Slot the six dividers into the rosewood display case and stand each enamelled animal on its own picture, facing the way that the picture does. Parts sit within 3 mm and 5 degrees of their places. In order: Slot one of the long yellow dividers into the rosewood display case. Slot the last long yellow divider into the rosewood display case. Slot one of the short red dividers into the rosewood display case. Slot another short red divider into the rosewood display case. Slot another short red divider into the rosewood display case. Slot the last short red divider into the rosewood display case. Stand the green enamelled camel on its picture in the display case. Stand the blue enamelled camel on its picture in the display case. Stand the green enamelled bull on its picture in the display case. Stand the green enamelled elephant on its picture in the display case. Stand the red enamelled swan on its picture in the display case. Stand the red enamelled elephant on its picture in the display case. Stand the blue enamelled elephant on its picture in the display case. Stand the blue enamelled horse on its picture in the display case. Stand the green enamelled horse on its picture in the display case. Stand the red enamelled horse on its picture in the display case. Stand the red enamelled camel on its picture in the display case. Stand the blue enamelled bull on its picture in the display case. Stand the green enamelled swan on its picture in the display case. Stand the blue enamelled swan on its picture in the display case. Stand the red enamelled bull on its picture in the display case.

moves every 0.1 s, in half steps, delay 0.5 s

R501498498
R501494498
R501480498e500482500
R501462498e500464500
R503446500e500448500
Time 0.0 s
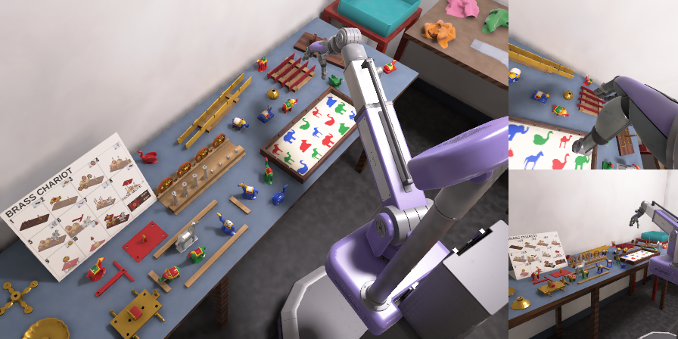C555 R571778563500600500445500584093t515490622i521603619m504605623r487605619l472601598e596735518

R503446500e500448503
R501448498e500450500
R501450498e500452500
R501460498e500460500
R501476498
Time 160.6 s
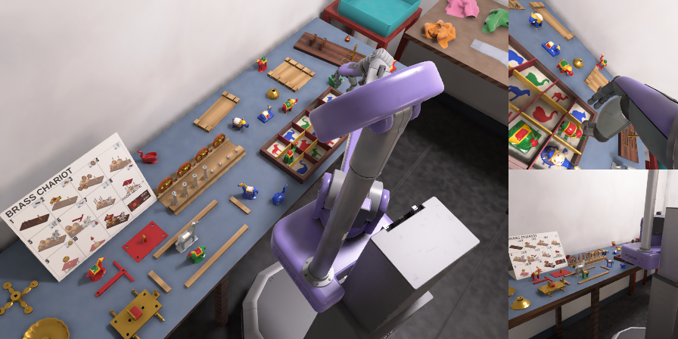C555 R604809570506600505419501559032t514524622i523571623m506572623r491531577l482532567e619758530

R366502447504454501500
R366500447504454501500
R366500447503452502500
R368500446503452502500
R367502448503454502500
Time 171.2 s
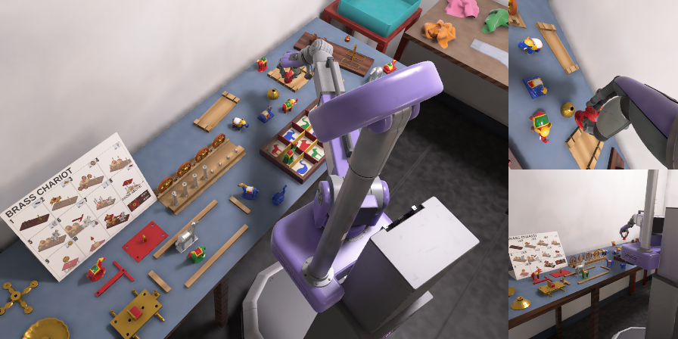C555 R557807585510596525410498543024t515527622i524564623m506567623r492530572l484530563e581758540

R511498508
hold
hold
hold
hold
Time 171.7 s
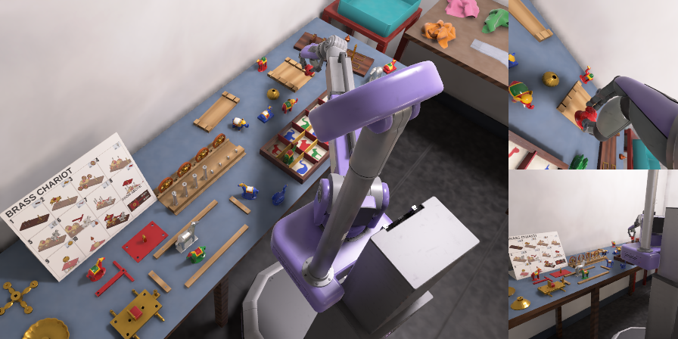C555 R574808596516596522424498566024t515527622i524564623m506567623r492530572l484530563e588758545

hold
R498500499
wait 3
B497501500
B486502500
B472504500
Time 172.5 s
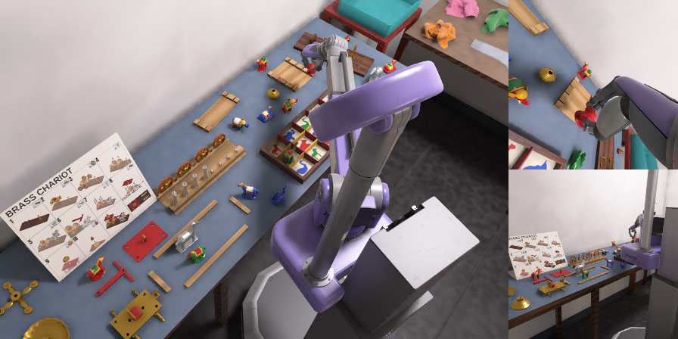C555 R575808597518596522425498566024t515527622i524564623m506567623r492530572l484530563e588758545

R503492492502500501500 B458506500
B449509499
B442510499
B441510499
B442509500
B449508500
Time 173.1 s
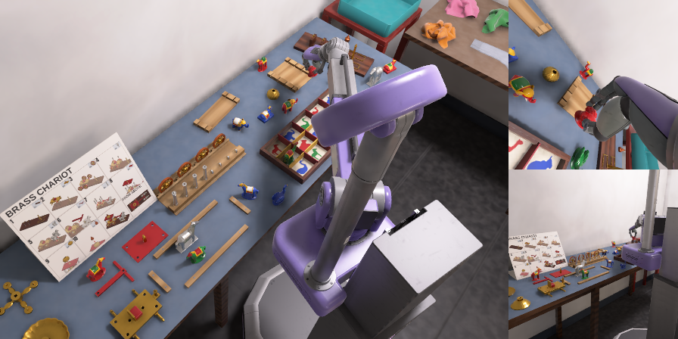C555 R577808592518596522425499566024t515527622i524564623m506567623r492530572l484530563e591758539

B458506500
B471504499
B486502499
hold
hold
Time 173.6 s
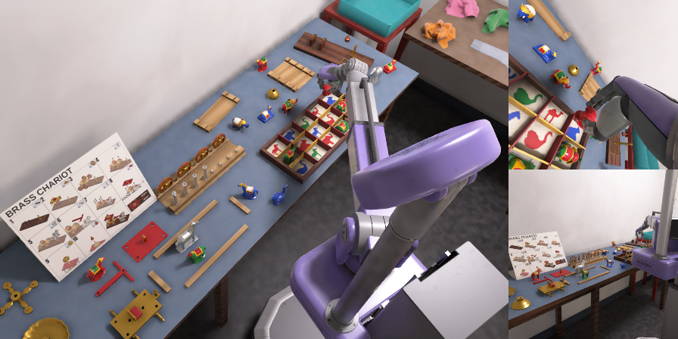C555 R591808562517596523425498566024t515527622i524564623m506567623r492530572l484530563e605758507

hold
hold
R496512502
R492530507501502498500
R492556507
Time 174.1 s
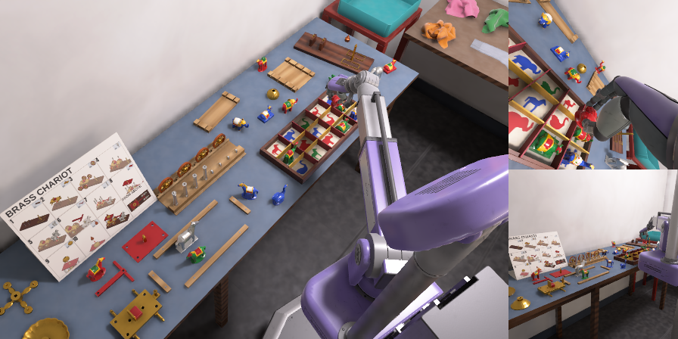C555 R596808552517596523425498567024t515527622i524564623m506567623r492530572l484530563e609759500

R495574504
R496574502
R500558500
R501534498
R500514497
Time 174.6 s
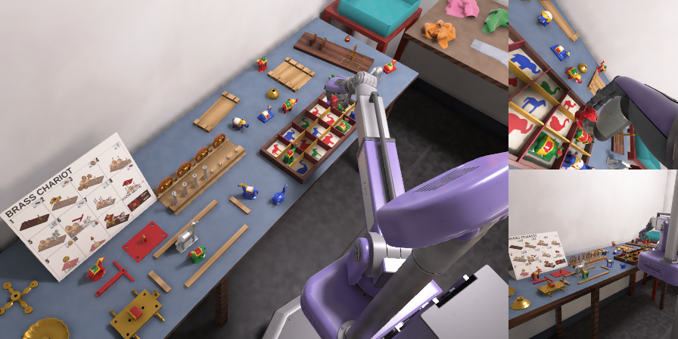C555 R595812554518596523426498567024t515527622i524564623m506567623r492530572l484530563e608764501

R498502499
hold
R501498498
hold
hold
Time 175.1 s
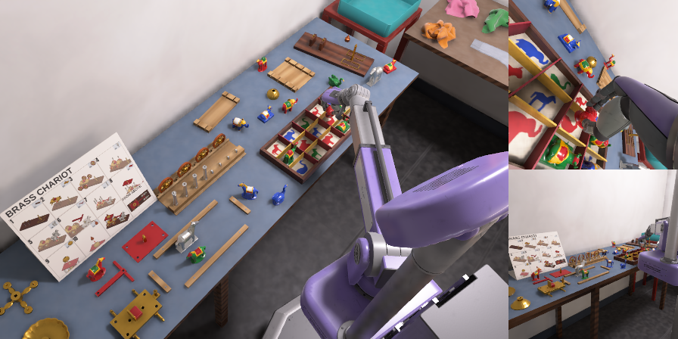C555 R594827554518596523426498567024t515527622i524564623m506567623r492530572l484530563e607775502

hold
R502508497501502498500
R504520495
R502536497
R501544498
R501540498
R500530497
R500518497
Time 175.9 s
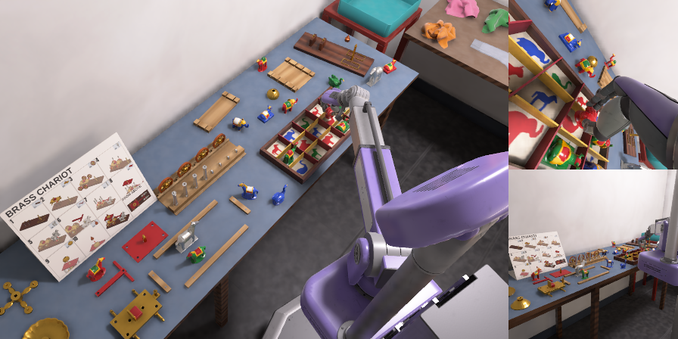C555 R594828554519595523427498568024t515527622i524564623m506567623r492530572l484530563e607777501

hold
R501500498
hold
hold
hold
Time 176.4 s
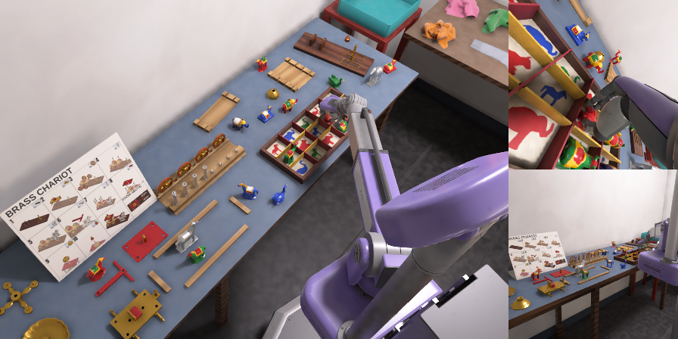C555 R594838554519595523427498568024t515527622i524564623m506567623r492530572l484530563e607784501

Rt501511497i499494499m500494498r500500499l500500501
Rt501500500i499500500m500499500r500500499l500499500
Rt500499500i500501500m500501500r499500500l501500500
Rr499500500l501500500
Rt500500499i500501500m500501500r501500500
Rt500499500i500501500m500501500r501500500
R501498498t500497500i500503500m500504500
Rt500497500m500503500
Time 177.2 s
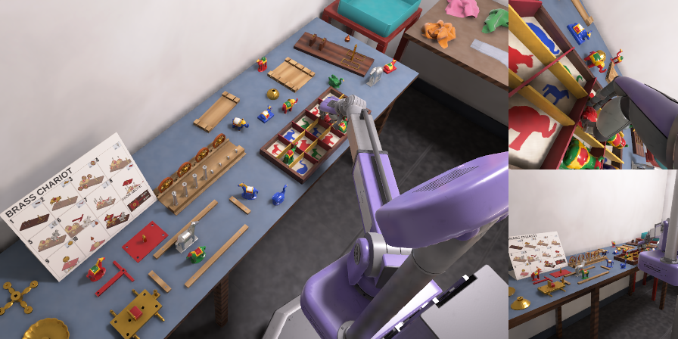C555 R594838554519595523427498568026t515525622i524565623m506568623r492530572l484529563e607784501

Rt500497500
Rt500497500
hold
Rm500501500
R501492498t500497501
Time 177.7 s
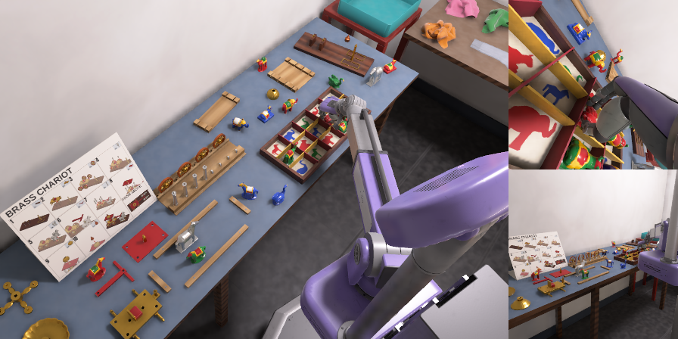C555 R595838554519595523427498568031t515523622i524567623m506571623r492530573l485529562e607784501

R501478498
R501458498
R501440498t500499500i500502500r499500500l499501502
R500428497t500503500r499501503l499500502
R500420500i500502500l499502505
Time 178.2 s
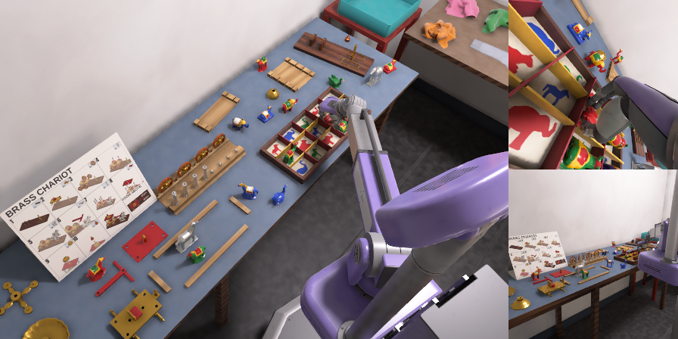C555 R595838554519595523427498568032t515523621i524569623m506571623r492530573l485529562e607784501

R486414505499502502500m500499500r500501503l499501504
R464406516495506504500
R430416531491512509500r500500501l500501502
R401448547487518511500r500500501l500502503
R383478556485520514500
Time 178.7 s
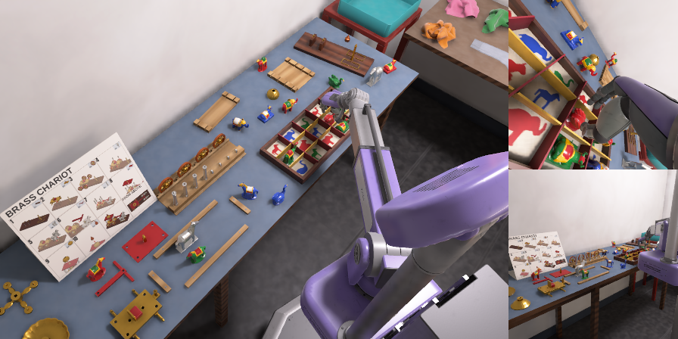C555 R595825553519595523427498568034t515522622i524570623m506572623r491530575l483529564e607772501

R375492560485520517500
R384500554488520516500
R398508545489518515500l500500501
R429520530492512511500
R464534516
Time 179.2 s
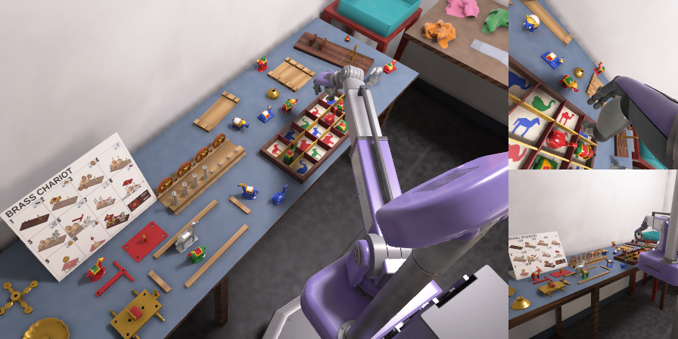C555 R582808559516597516432499574033t515523622i524571623m506571623r492531578l483531568e597758508

R489536505500502503500
R501522498
R502508497
hold
R501498498
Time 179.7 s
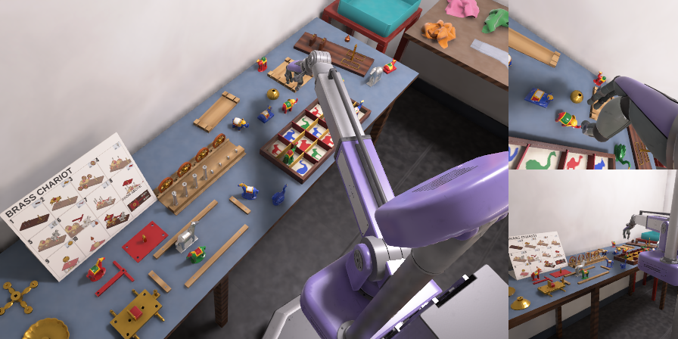C555 R554810572505600502445501583033t515523622i524571623m506571623r492531578l482532570e574760525

hold
hold
hold
hold
R503496500
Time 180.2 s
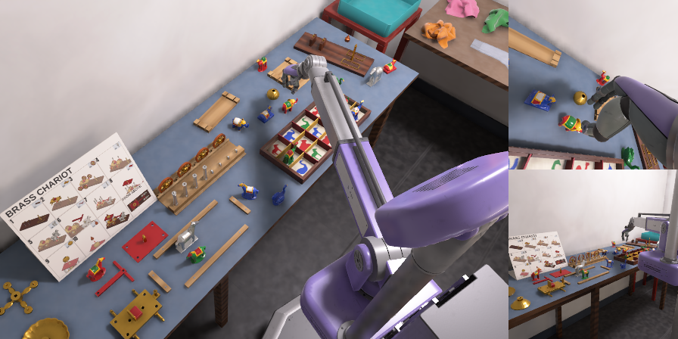C555 R553815572505600503445500584033t515523622i524571623m506571623r492531579l482532570e574763525

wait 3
R501508498500502500500t500498500i500503500m500503500
R503522500t500497500i500504500m500504500
R502536501500504500500
R502546501
R502552501
R503552500
R501552498
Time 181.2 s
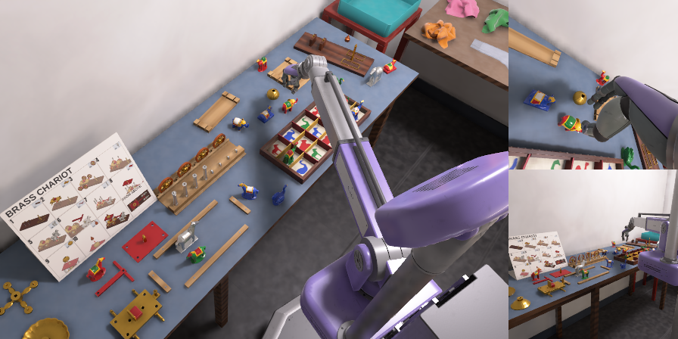C555 R553816572505600503446500584035t515522622i524573623m506573623r492531579l482532570e574765525

R501550498
R500548497
R501538498
R501524498
R501510498
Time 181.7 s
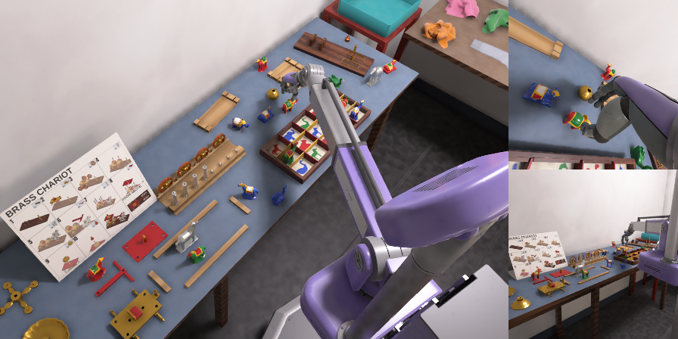C555 R554829573505600502447500585039t515520622i524575623m506575623r492531579l482532570e574776525

R501500498
hold
R501498498
hold
hold
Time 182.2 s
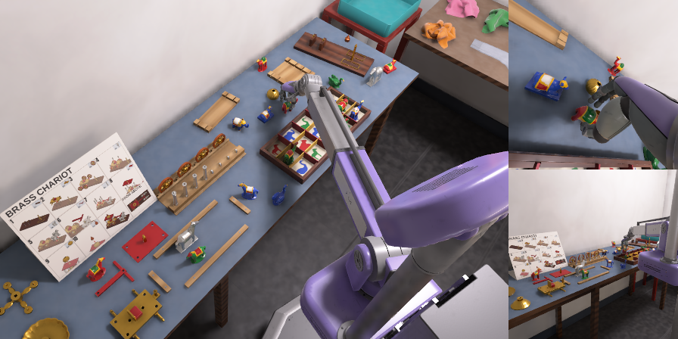C555 R554839573505600502447500585039t515520622i524575623m506575623r492531579l482532570e574784525

R500500497502502501500t500505500i499495500m500495500
R500504497502504501500t500507500i499494500m500494500
R500504497i500493500m500494500
Rt500505500i500493500m500494500
Rt500500499i500493500m500496500
Rt500504499i500498500m500498499
Rt501511497i499497499m500496498r500499497l500500498
Rt502517495i499495498m500495497r500499496l501499496
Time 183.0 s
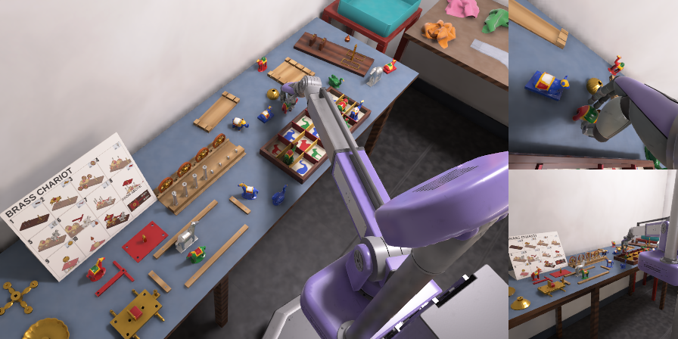C555 R553840573504600503449500586030t515525622i523570623m506570623r492531579l482532570e573785525

Ri499494498m500494497r500499496
Ri499492499m499492498r500499496l502500496
Ri499491499r500499496l502500496
Rr500499496l501500496
Rr500499496l500499496
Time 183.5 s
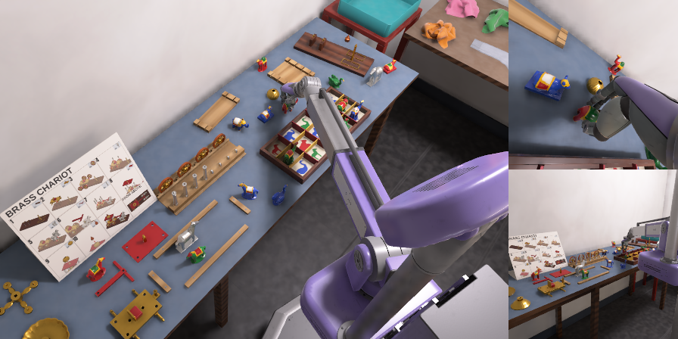C555 R553840573504600503449500586026t515526622i524567623m506568623r492531578l482532569e573785525

Ri499492498l501499500
hold
hold
hold
Rl501500502
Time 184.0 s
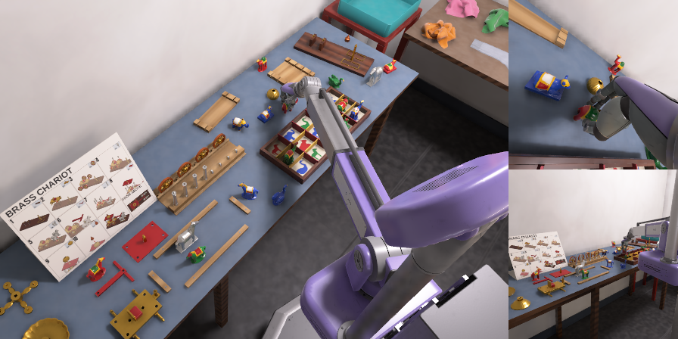C555 R553840573504600503449500586025t515527622i524567623m506567623r492529571l484531561e573785525

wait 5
R501482498
R501464498
R501444498
R501428498
R501412498
R504396495
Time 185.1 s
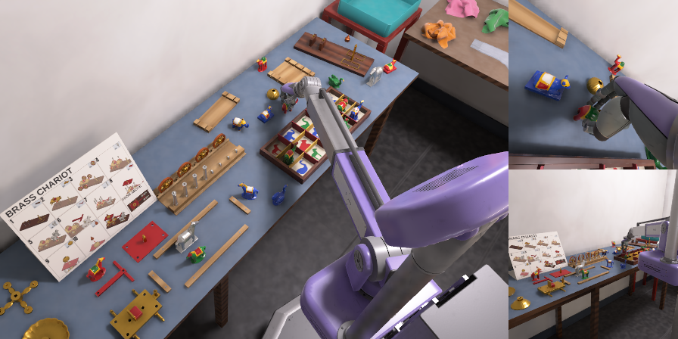C555 R553840573504600503449500586025t515527622i524566623m506567623r492529571l484530562e573784525

R520388475500496500500
R543388452500490500500
R568416423498484499500
R586446402498478499500
R597476390498476499500
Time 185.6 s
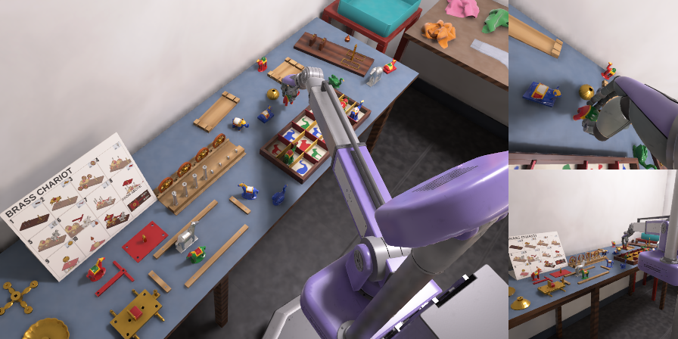C555 R553823573504600503449500586025t515527622i524566623m506567623r492529571l484530562e573768524

R602490387500476500500
R599496389498476499500
R596500392498476499500
R582512408498480499500
R565526428498484499500
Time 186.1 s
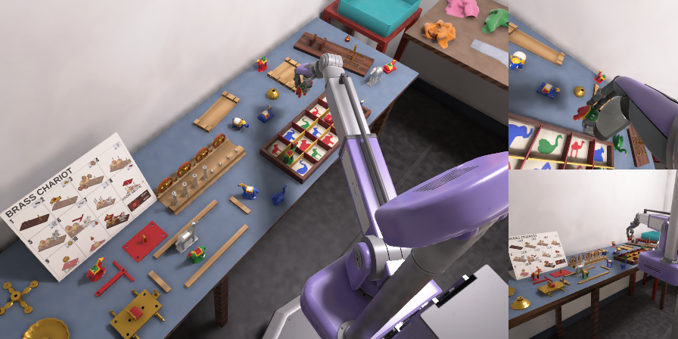C555 R568803556505600504439500579025t515527622i524566623m506567623r492529571l484530562e591752507

R537540460
R513548485
R501552498
R498544499
R500528497
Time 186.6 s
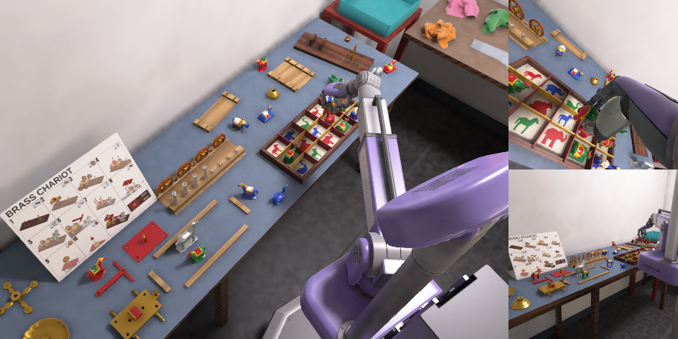C555 R591803531504600505425500566025t515527622i524566623m506567623r492529571l484530562e612754487

R501514498
hold
R500500500
hold
hold
